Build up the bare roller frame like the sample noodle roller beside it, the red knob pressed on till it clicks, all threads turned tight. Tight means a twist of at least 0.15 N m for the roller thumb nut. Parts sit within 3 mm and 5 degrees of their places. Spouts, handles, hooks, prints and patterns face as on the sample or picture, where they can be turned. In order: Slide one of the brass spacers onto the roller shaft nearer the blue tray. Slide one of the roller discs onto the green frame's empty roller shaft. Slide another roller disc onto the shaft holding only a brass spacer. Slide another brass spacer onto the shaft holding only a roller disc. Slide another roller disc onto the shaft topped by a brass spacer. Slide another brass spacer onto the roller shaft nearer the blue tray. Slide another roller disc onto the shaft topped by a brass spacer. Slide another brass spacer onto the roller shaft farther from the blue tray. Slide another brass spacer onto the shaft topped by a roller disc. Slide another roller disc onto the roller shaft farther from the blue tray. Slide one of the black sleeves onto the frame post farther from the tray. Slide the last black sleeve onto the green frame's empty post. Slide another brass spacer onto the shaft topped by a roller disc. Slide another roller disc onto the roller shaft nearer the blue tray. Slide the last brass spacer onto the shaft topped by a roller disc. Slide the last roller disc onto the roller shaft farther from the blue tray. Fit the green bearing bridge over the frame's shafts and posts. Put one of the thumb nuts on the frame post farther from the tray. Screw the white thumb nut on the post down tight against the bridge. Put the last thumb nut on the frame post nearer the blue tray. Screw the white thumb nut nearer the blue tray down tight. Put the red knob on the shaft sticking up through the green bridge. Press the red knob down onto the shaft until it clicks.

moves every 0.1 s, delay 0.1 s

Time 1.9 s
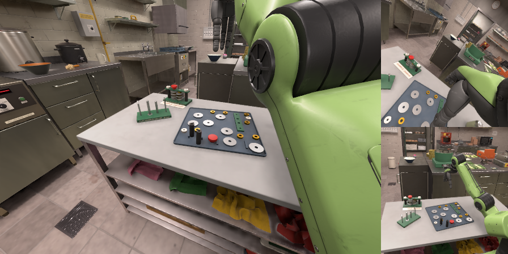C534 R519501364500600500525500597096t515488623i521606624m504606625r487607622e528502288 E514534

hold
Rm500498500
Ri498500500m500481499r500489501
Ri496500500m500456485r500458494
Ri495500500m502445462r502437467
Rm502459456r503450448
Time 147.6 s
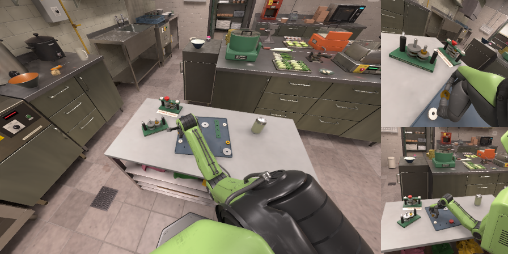C548 R474642373492600497472500596009t518529607i518563608m506544565r490541558e519626294 E472549

R440480523500485500500t500505498i501493497m500501498
R441482522501486500500t499506497i501492496
R446485520501489501500t500507497i502491496r500501499
R455490517500492501500t500508496i502490495m500500499
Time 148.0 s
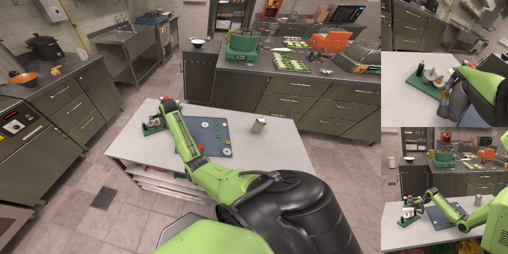C548 R451635381493600496454500589009t518529607i518563608m506545564r490542556e501612306 E472549

R466495513500494500500
R477500509501496501500
R487504504
R495505502t500507497i501491495
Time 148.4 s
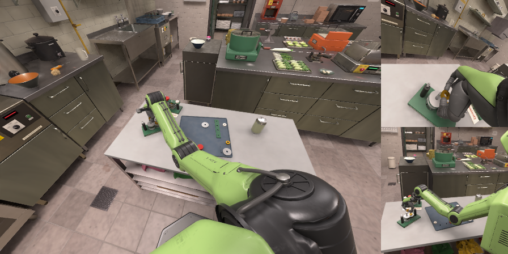C548 R438633386493600495447500585009t518530606i518563608m506545563r490543556e494604310 E472549

R498503501500500500500t500503498i501493497
R500501500500500500500i500494497
hold
Rm500500501
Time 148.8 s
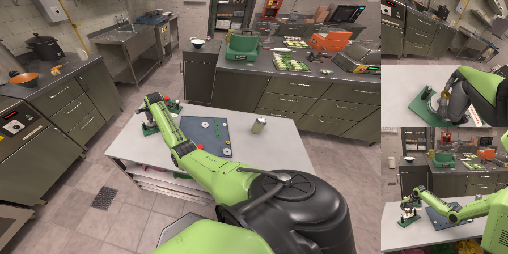C548 R437635387492600495447500585009t518529607i518563608m506545563r490543556e494604310 E472549

Rr500500501
hold
R500501500
R499503500
R499505499500499500500
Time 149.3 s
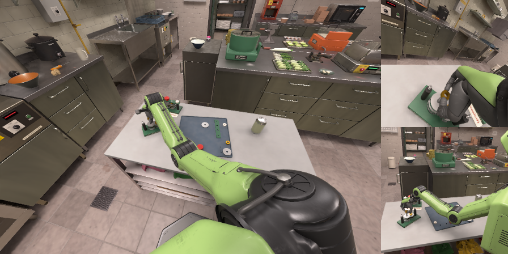C548 R437635387492600495447500585009t518529606i518563608m506545564r490543557e494604310 E472549

R499506499t499502499i501494497
R500506500
R500505500500500500500
R500505500
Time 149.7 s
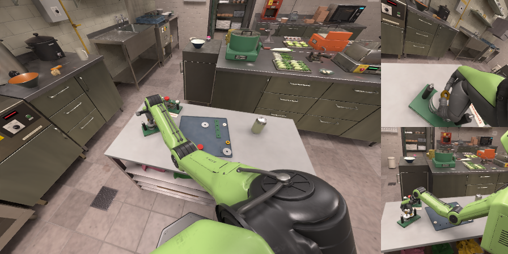C548 R437638386493600495447500585009t518529607i518563608m506545564r490543557e494605309 E472549

R500505500
R501506500
R501506500
R500505500
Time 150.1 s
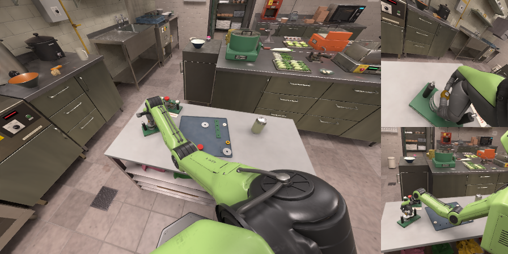C548 R437641386493600496447500585009t518529607i518563608m506545564r490543557e495605309 E472549

R500505500
R500505500
Rt500501500i501498499
R500501500t500499500i500501500
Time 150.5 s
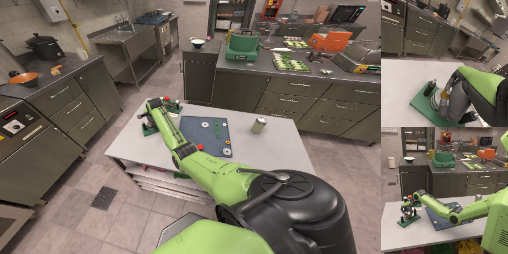C548 R437642387493600496447500585010t518529607i518563608m506545564r490543557e495605309 E472549

Rt500498500i500502500
Rt499497500i499503500
Rt499496500i499504500
Rm500499505r500498504
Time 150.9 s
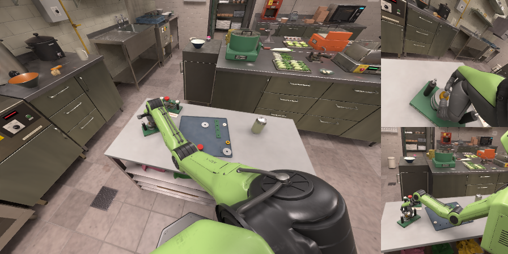C548 R437642387493600496447500585015t517526607i517567608m506545564r490543557e495605309 E472549

Ri500502499m500499507r500498506
Rt500500499m500499507r500498506
Rm500500505r500499505
hold
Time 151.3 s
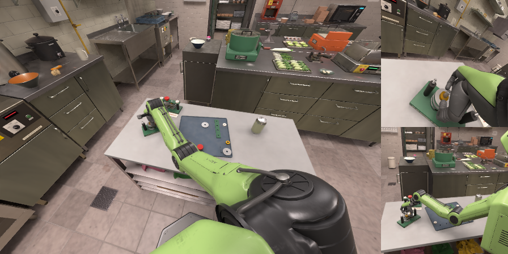C548 R437642387493600496447500585016t517525606i517569607m506543571r490540564e495605309 E472549

Rm500500503
Rm500500502
hold
R500495500
R500489500
R504479500500501500500
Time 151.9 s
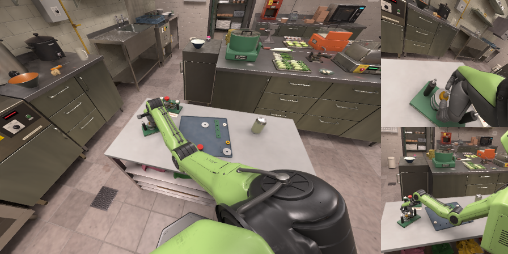C548 R437640387493600496447500585016t517525606i517569607m506543574r490540565e494605309 E472549

R512470501500502500500t500498500i500502500
R529474503500506499500t499490502i499510501r500500501
R548486504500510499500t498488505i498512504
R560497504501514498500i498509504
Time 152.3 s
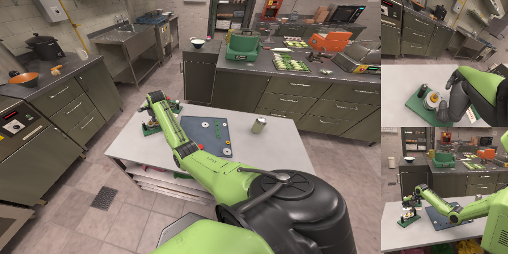C548 R446630387493600496452500588025t516519607i517575608m506543574r490540566e500608310 E472549

R564503505501516498500i499504503
R566508506500517498500
R566510506500519498500
R566513506500519498500
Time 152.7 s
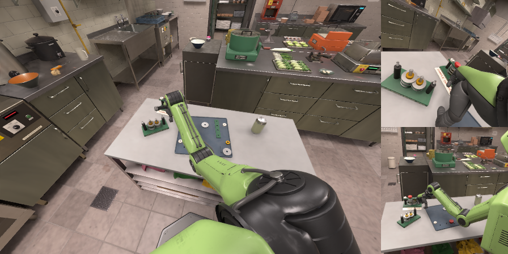C548 R474632390495600499475500597035t515512611i515581612m506543574r490540566e518616309 E472549

R565516506500519498500
R564519506500520498500
R562520505500520498500
R556520504499517498500
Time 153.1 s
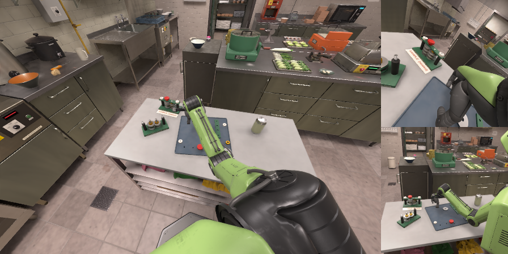C548 R501640392497600500505500600035t515512611i515581612m506543574r490540566e537619307 E472549

R549519504499515498500
R537517503500511498500
R525515502500507499500
R514512501
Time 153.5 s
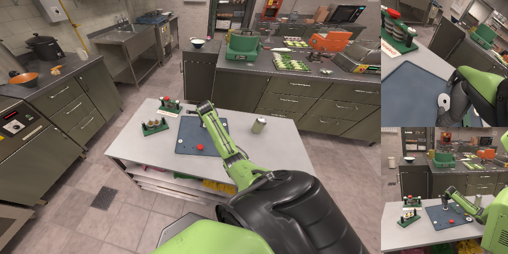C548 R520648394500600500525500597035t515512611i515581612m506543574r490540566e547619305 E472549

R507507501500501500500
R502504500
R501501500500500500500
R500500500
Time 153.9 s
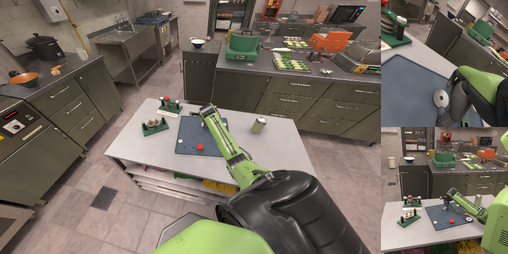C548 R523651394500600500528500596035t515512611i515581612m506543574r490540566e548619305 E472549

hold
hold
R500503500
R500508500500499500500
R500512500500498500500
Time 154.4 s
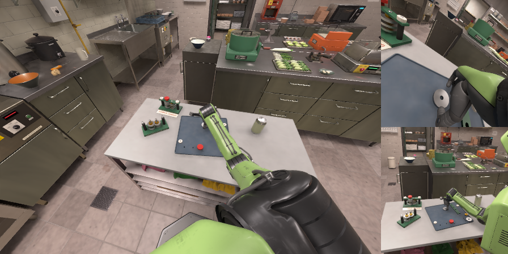C548 R523652394500600500527500596035t515512611i515581612m506543574r490540566e548620305 E472549

R500513500t500501498i500498497
R500510500500499500500t501505495i501495495
R500506500t501505496
Rt501505497i501496498
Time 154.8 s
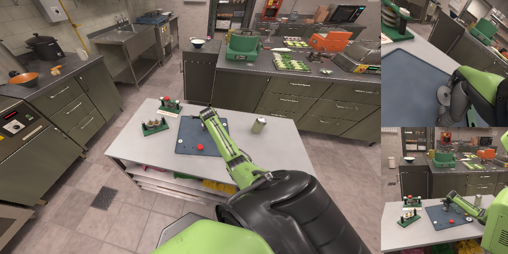C548 R523657394500600500525500597029t516517607i516577608m506543574r490540566e548620303 E472549

R500501500t501505500i501495500
Rt500501500i500499500
Rt500506499i500494498m500500498r500500498
Rt501510498i502490497m500500497r500500497
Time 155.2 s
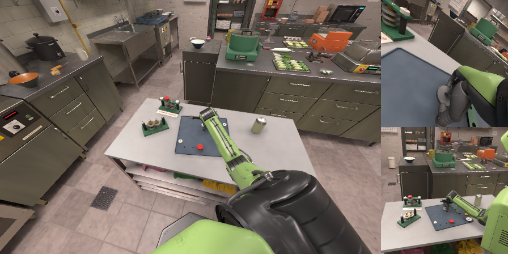C548 R523657394500600500525500597026t516518607i516576607m506543574r490540566e548620304 E472549

Rt501513497i502488496m500500497r500500497
Rt501512497m500500497r500500497
R498496500t501513496i501487496m500500497r500500497
R496489499500499500500m500500497r500500497
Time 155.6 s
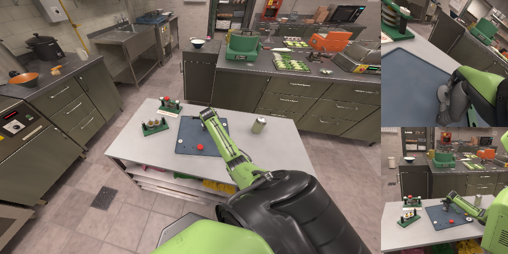C548 R523657394500600499525501597025t516519607i516575607m506544570r490540561e548620304 E472549

R486481499501496500500m500500497r500500497
R474476499500492500500
R460474498500487500500i502487496m500500497r500501497
R448474498500483500500
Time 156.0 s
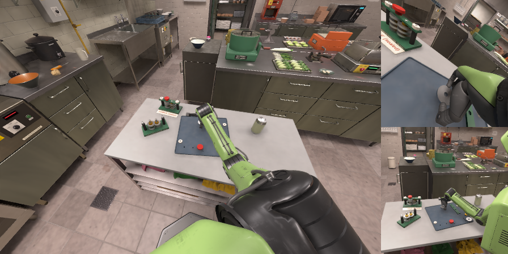C548 R512647393500600500514500599025t516520607i516575607m506544566r490540558e541620306 E472549

R441475497500480500500m500500497
R437476497500478500500m500501498r500501499
R435478496500478500500
R434479496500479500500
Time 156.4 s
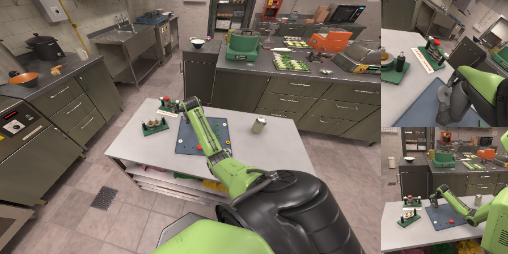C548 R486637392500600500482500598025t516520607i516575607m506544563r490542556e523617309 E472549

R433481496500479501500m500501499r500502499
R433483496500480500500
R438488496500482500500
R445494497500485501500
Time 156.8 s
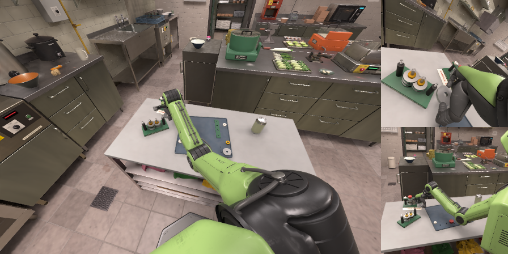C548 R455630391500600499451501587026t516520607i516575607m506545563r490544555e504609312 E472549

R460504497500489501500
R476513497501494500500
R489515498500497501500
R496511499
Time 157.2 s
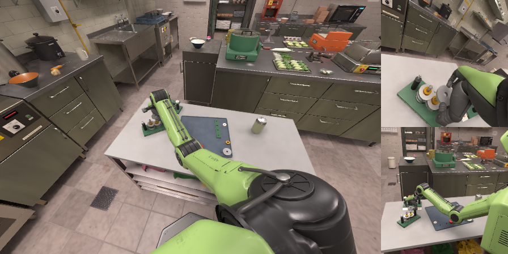C548 R445635390500600500443500582026t516520607i516575607m506545563r490544555e498605311 E472549

R499506500
hold
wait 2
R500499500500500500500
hold
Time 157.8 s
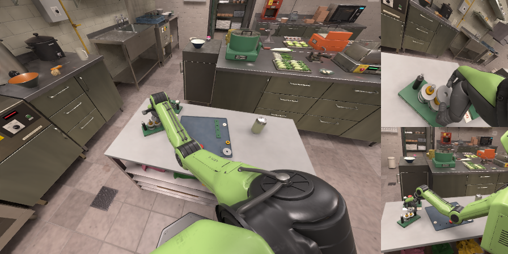C548 R445636390500600500444500583026t516520607i516575607m506545563r490544555e498605311 E472549

R500500500500501501500
R501502500500502501500
R501504500499502501500
R501505500499503501500
R501505500
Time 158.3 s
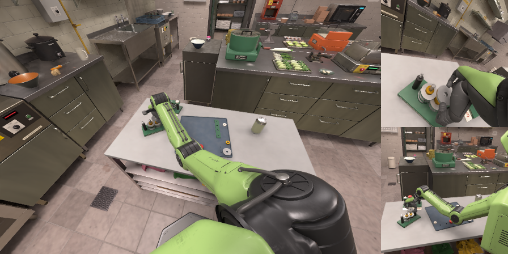C548 R446637390498600499446500584026t516520607i516575607m506545563r490544555e498606311 E472549

R500505500
R500505500
R500505500
R500505500
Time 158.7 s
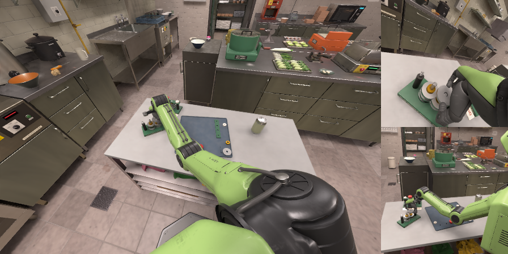C548 R446640390498600499447500585026t516520607i516575607m506545563r490544555e499607310 E472549

R500504500
R500505500
R500505500t501512496i502488497
R500503500t501506498i501494499
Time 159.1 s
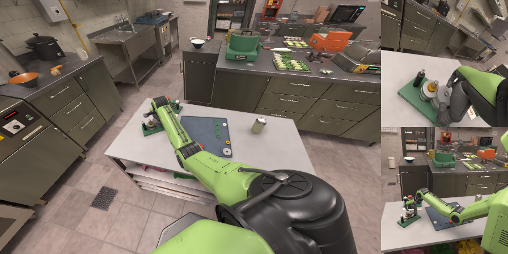C548 R446642390498600499447500585026t516520607i516575607m506545563r490544555e499607310 E472549

Rt500499500i500499500
Rt500498500i500502499
R499500499t498497501i499503500
Rt499495503i499505503m500499502r500499502
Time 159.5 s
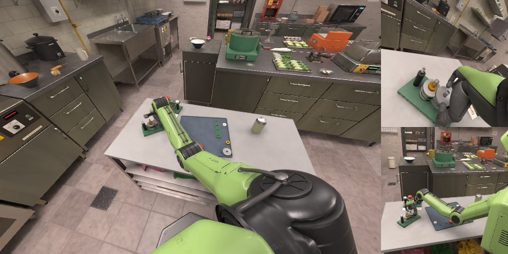C548 R446642390498600499447500585027t516518607i516576607m506545563r490544555e499607310 E472549

Rm500498506r500499505
Rm500498507r500499505
Ri500501501m500499507r500499505
R500500500t500499500m500500506r500499505
